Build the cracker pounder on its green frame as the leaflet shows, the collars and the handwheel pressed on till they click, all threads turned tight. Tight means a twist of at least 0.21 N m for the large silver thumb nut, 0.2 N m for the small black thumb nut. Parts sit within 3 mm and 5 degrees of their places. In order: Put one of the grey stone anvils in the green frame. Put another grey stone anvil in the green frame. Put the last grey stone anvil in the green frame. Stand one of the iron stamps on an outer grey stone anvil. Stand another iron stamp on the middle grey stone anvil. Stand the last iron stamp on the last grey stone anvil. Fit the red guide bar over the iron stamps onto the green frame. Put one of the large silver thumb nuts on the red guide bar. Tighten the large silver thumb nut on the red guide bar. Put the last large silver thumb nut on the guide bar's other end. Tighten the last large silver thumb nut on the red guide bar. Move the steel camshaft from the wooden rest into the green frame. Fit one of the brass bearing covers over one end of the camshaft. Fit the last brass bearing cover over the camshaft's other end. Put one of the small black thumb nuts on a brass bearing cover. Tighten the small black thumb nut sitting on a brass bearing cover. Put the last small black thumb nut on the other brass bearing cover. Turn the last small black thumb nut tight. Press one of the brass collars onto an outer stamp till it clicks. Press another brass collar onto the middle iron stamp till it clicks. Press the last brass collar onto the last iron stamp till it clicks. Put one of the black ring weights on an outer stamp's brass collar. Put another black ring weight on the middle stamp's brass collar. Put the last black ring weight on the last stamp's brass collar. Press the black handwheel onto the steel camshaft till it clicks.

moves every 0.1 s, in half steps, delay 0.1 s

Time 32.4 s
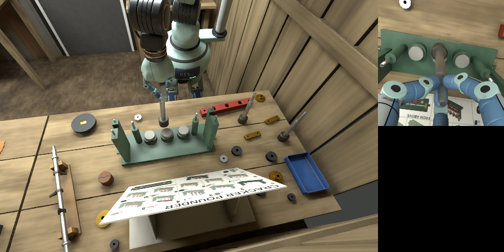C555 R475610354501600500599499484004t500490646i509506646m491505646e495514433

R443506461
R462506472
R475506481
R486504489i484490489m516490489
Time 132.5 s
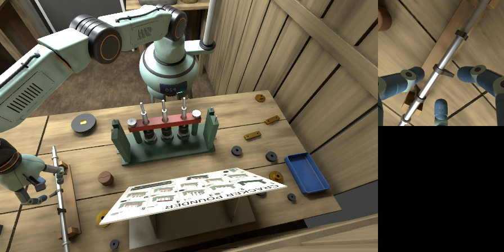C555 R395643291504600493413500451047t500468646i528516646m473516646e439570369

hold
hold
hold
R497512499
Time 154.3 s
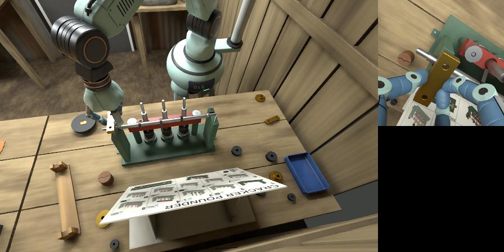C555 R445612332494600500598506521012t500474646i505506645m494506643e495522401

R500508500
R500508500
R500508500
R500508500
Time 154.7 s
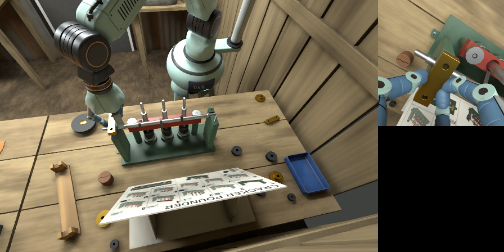C555 R445614332494600500598506521012t500474646i505506645m494506643e495523400

R500508500
R500508500
R500508500
R500508500
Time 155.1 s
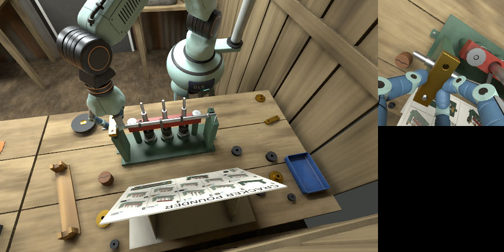C555 R445616332494600500598506521012t500474646i505506645m494506643e495523400

R500508500
R500508500
R500510500
R500508500
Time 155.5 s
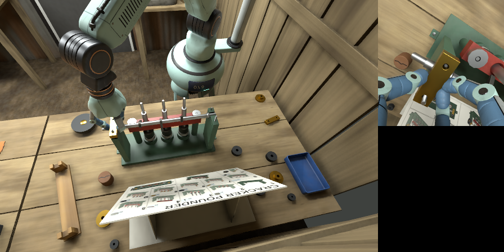C555 R445618332494600500598506521012t500474646i504506645m494506643e495524399

Ri480485483
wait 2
Rt500512495i489492492m508494494
R500504500t500499500i499500500m501500500
R500502500t500498500i502501500m498501500
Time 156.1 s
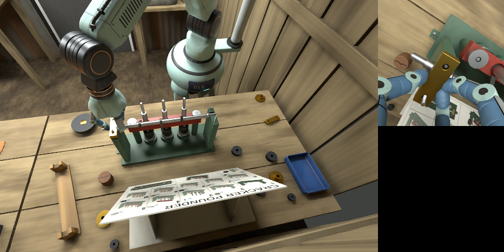C555 R445618332494600500598506521013t500474646i504506644m493506643e495524399

R501498502t500496500i504502500m497502500
R505482502t500491500i516508501m487507501
R516460501t500490499i524511501m485507502
R544438499500502500500t500496500i518507502m486506503
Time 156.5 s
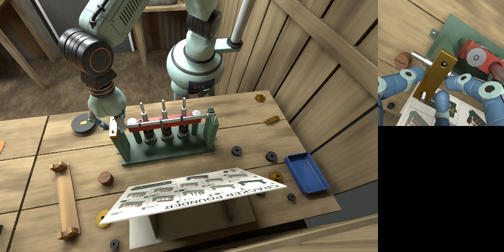C555 R446616332494600500598506521031t500466647i514511645m485511644e495523400

R572430497500506500500t500503500i509503501
R599454493499512498500t500507500i502500501m495502501
R618486488499518498500t500505500
R626508484501522497500
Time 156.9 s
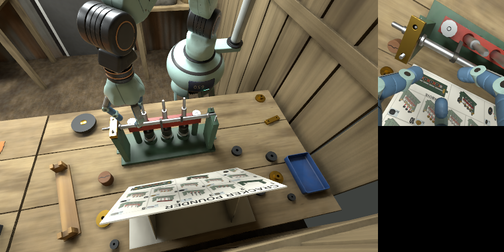C555 R467605330494600499599506512046t500468646i527516647m474515646e506516406

R624518485501524497500
R624522485499526498500
R624520485498526496500
R620520487498528496500
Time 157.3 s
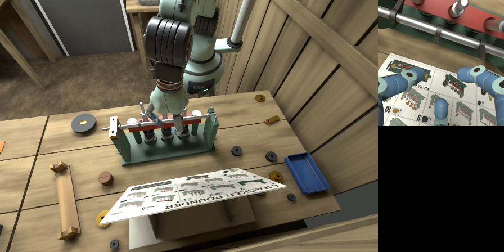C555 R495609327495600500600505493046t500469646i527516647m473516646e515515407

R619520485498530496500
R619520485498530496500
R619520490499532498500
R619524499499532498500
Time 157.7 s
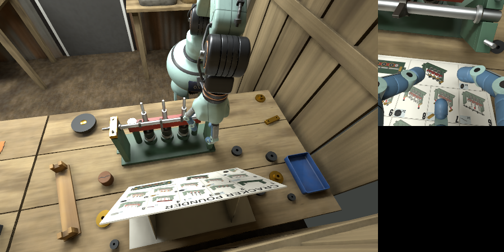C555 R518613324495600500596504473046t500469646i527516647m473516646e521515405

R616526511498532496500
R610530531498534496500
R602534551498532496500
R597536564498532496500
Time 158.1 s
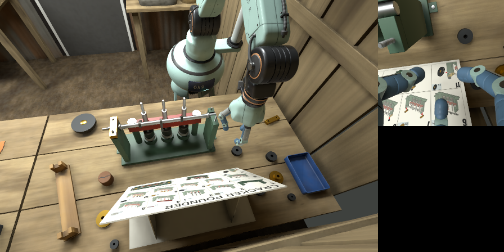C555 R543619329496600500586503450046t500469646i527516647m473516646e529516405

R591536570500532496500
R593536573501532497500
R593536573501532497500
R593538573501530497500
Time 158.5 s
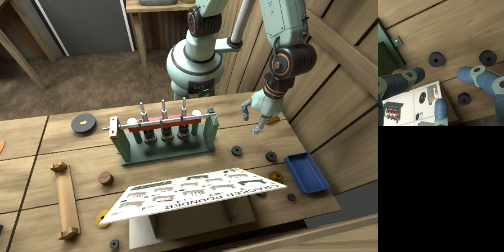C555 R566628346498600500570501429046t500469646i527516647m473516646e537514410

R590538572501528497500
R592538571501526497500
R594540572501524497500
R591550570499522498500
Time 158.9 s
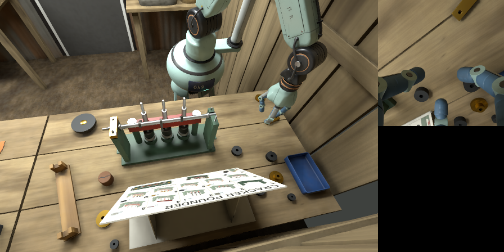C555 R584635360498600500556501417046t500469646i527516647m473516646e543515412

R582562565499520498500
R567580552501516497500
R553590537501510497500
R535578521501504497500
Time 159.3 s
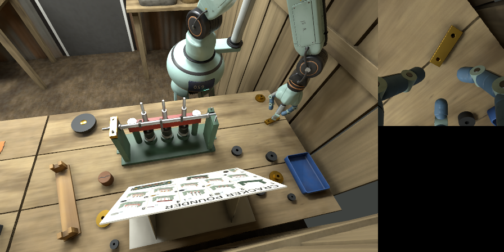C555 R602653374499600499544500410046t500469646i527516647m473516646e558523409

R517556512
R504528505
hold
R499500498
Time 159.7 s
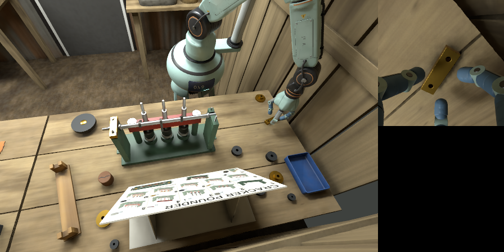C555 R604660376499600500544500410046t500469646i527516647m473516646e563527406

hold
R500500500
hold
R502506499
R504516498
R504524498
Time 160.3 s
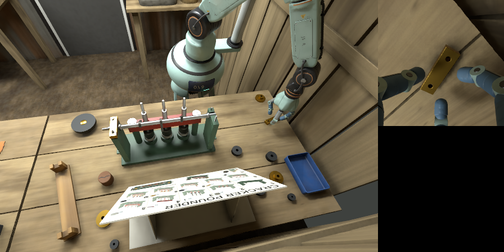C555 R605661376500600500544500410046t500469646i527516647m473516646e563529406

R502528499
R501522497
hold
hold
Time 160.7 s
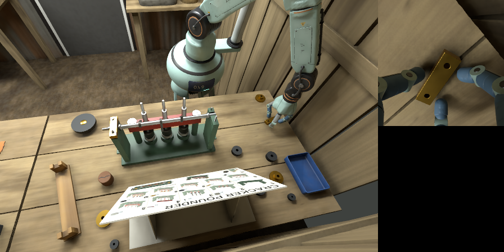C555 R605666375500600500544500410046t500469646i527516647m473516646e565531404

hold
hold
Rt500505500i496497500m503498500
hold
Rt500505500i496497500m503498500
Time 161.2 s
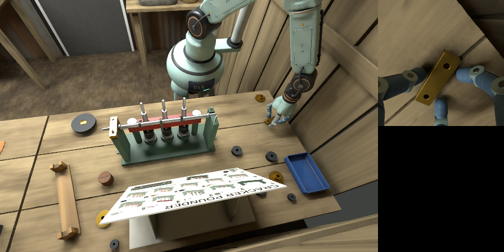C555 R605666375500600500544500410042t500472646i525514647m475515646e565531404

Rt500505500i495497500m504498500
Rt500499500i495498500m504498500
Rt500498500i495498500m504498500
Ri495497500m504498500
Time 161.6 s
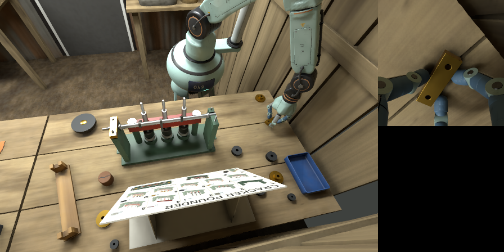C555 R605666375500600500544500410033t500473647i519511647m479512646e565531404

Ri495497500m504498500
Ri500499500m504498501
Rm504497500
Rm504497500
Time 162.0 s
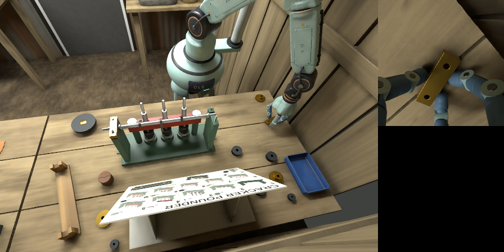C555 R605666375500600500544500410028t500473647i517510647m484510647e565531404

Rm505496500
Rm505497500
Rm505496500
Rt500506498i493496497m506496496
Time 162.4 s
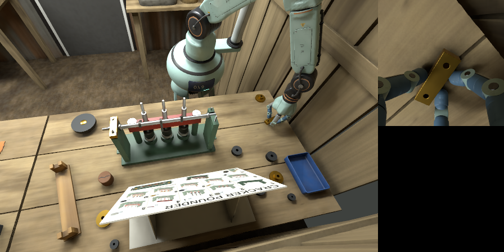C555 R605666375500600500544500410026t500472647i518510647m488508648e565531404

Rt500514495i483490491m515490490
Rt500522490i476486484m522486482
Rt500523489m519485484
R495492498500498500500t500524489i487488491m515485488
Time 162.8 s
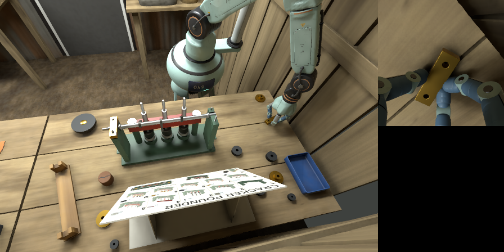C555 R605666375500600500544500410013t500474646i507507642m495507643e565531404

R485476496500494500500i484488488m514484488
R466458490500486500500t500523490
R444440480500478500500t500522490i484487487m513483488
R427430473500470500500
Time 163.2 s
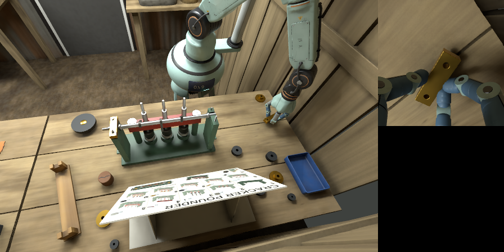C555 R598658373500600500553500415013t500475646i506507643m495507644e558525406

R420428472502462499500
R417430471501458502500m512482488
R419432470501454502500
R419434470500452500500t500522490m519486484
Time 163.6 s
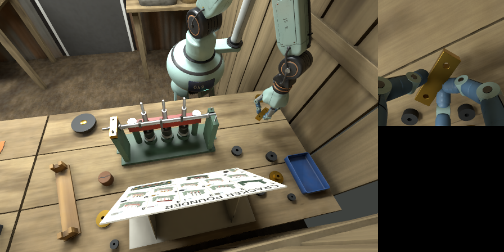C555 R582644367500600500573500432013t500475646i506507643m495507644e547517410

R419434470500452500500
R422436471501452502500
R422438471499450503500
R418436468499450503500m518485485
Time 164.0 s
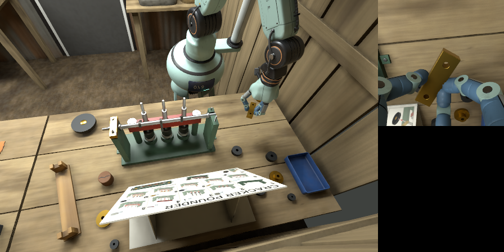C555 R563629360501600500594499467013t500475646i506507643m495507644e532509419

R417434466501452502500
R417436466500456500500
R413438466498458501500
R410440465499462503500
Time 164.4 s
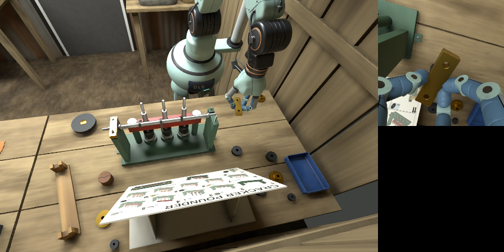C555 R547616353501600500600499497013t500475646i506507643m495507644e527507424

R410450465501468502500
R422470471501476502500
R445498482499488503500
R469512491499496503500
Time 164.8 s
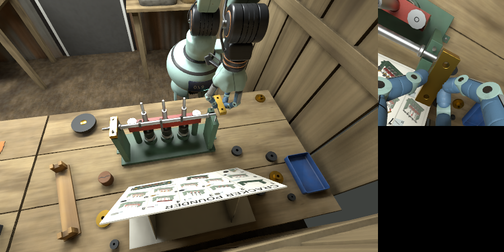C555 R529608347501600500598499518013t500475646i506507643m495507644e523506425

R488508497
hold
hold
hold
R500500500499502503500
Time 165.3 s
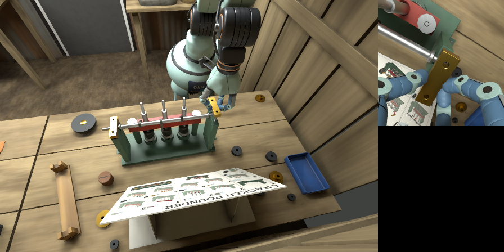C555 R526609347500600500598500519013t500475646i506507643m495507644e523506424

R502502499502504508500
R504504498500504509500
R504506498499504507500
R500506500
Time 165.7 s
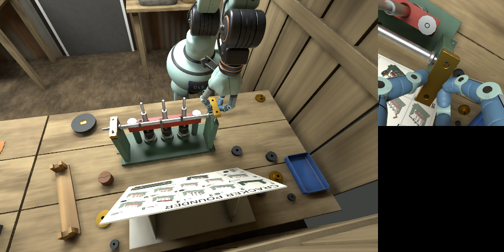C555 R526610346495600500599505517013t500475646i506507643m495507644e524507423

R500508500
R500510500
R500510500
R500510500
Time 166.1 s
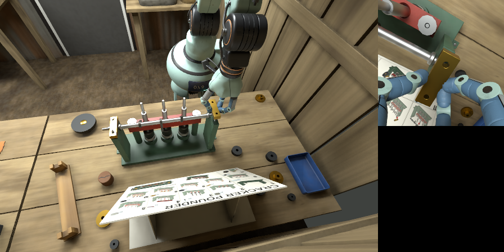C555 R526612346494600500599505516013t500475646i506507643m496507644e524507422

R500510500
R500510500
R500508500
R500508500
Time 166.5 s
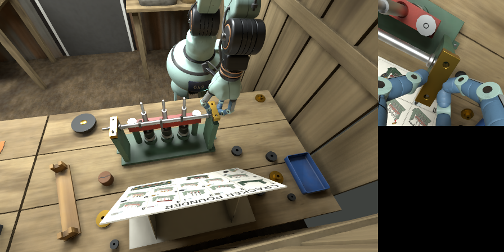C555 R526615346495600500599505516013t500475646i506507643m496507644e524507421

R500510500
R500510500
R500510500
R500510500
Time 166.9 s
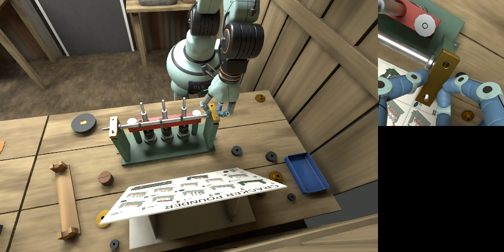C555 R526617346495600500599505516013t500475646i506507643m496507644e524508420

R500508500
R500506500
hold
hold
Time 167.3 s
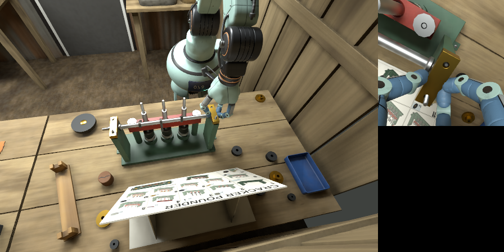C555 R526618346494600500599505516013t500475646i506507643m495507644e524508419

Rt500511495i492493494m510492493
Rt500500499i499500500m501500500
R498502501t500498500i502501500m498501500
R500496500t500496500i503502500m497502500
R503478501t500491500i512506501m486506500
R513460500i516506502m480508501
R544456481t500498500i514505503m484506502
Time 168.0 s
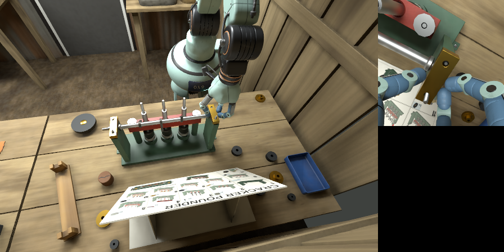C555 R527617346494600500599506516024t500469646i511510643m490510644e524508420

R575466453499502498500t500504500m491502502
R592502432
R598536422498504496500i502501501
R596556419496506495500
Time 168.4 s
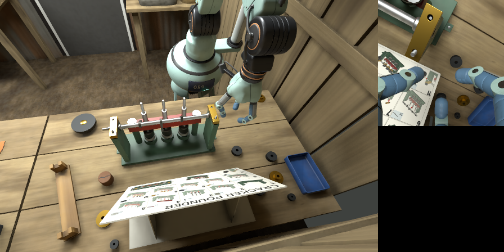C555 R543612335495600500599505515044t500469646i525515646m474515646e530513410

R594562419495506494500
R594568422494506492500
R592572423492506493500
R588574425493506495500
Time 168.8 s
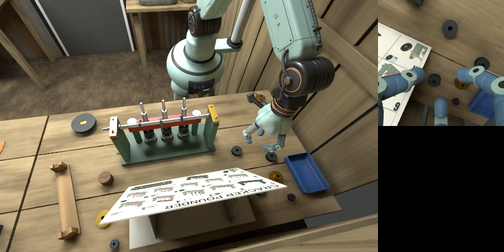C555 R562624320498600497599502510044t500469646i526515647m474515646e538524397

R586578425495508494500
R584582426495508494500
R585584428493506495500
R581584433493504495500
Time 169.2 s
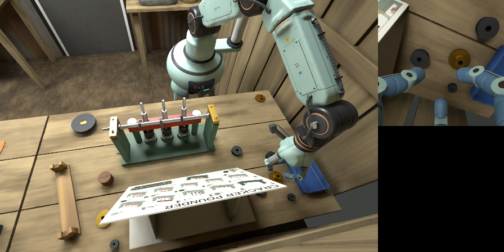C555 R581640304501600495600499505044t500469646i526515647m474515646e549545382

R573580439495504494500
R555568452
R534548468496502497500
R515526484
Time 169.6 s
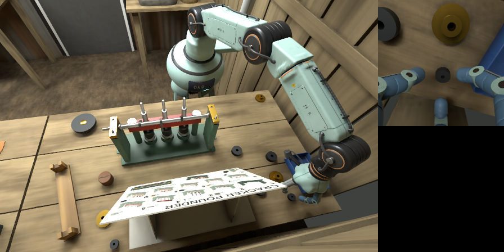C555 R597657292504600492600497502044t500469646i526515647m474515646e558573373

hold
hold
hold
hold
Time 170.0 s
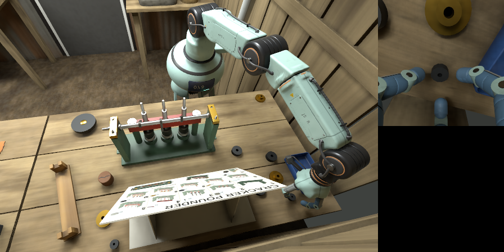C555 R598660290504600491600496502044t500469646i526515647m474515646e559579372

R498514501499500498500t500504500i496497500m504498500
R496528502
R498528501t500504501i495497500m504498500
R500522500t500504501i495497500m504498500
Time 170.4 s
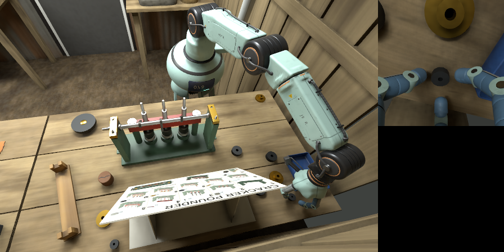C555 R598663290505599491600495502038t500472646i523513647m477514646e559579372

R500512500t500504500i495497500m504498500
Rt500506500i495497500m504498500
Rt500506500i495497500m504497500
Rt500505500i495497500m504497500
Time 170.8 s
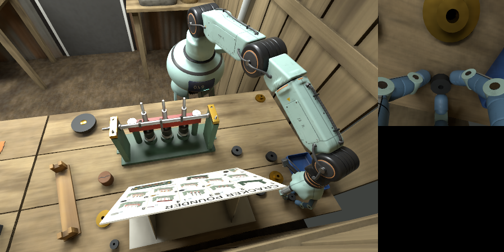C555 R598666290505599491600495502026t500479647i517510647m482511646e559580371

Rt500506500i495497500m504497500
Rt500504498i495497497m504497498
Rt500510495i487493492m512493493
R498498501t500515491i481489487m519489488
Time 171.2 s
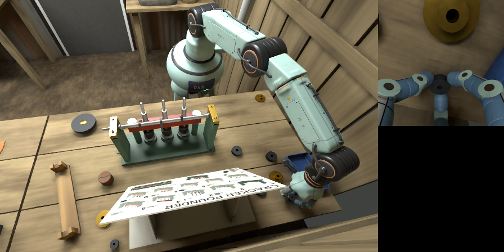C555 R598666290505599491600495502021t500481647i515509647m483510647e559580372

R492482506t500516492i480488488m520489488
R481464516i481489488
R459440531
R439424545500504500500
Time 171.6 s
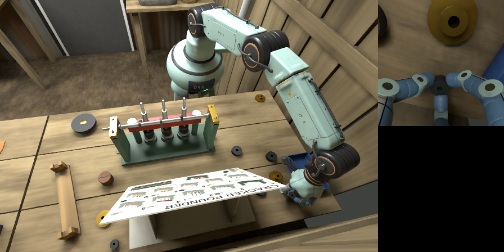C555 R596662291505599490600495502019t500483646i514507646m484509646e557573372

R427414555500508500500
R418416561501510502500
R417420562503512501500
R414422561503516501500
